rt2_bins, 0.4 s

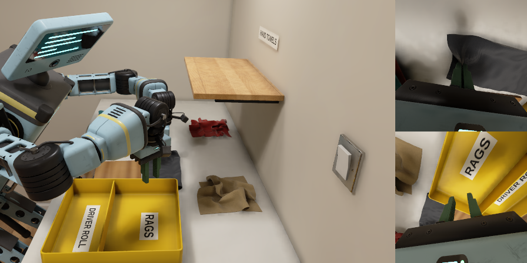R 522 -270 118, 0 10 -100, -76 -65 -6, 29. L 560 68 26, 0 1 -100, 0 -100 -1, 2. Base. Camera 536 -1184 661, 11 91 -40, 99 -10 5

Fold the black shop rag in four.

0 128 128 128 128 128 128 188 128 114 155 128 128 130 255 128 128 128
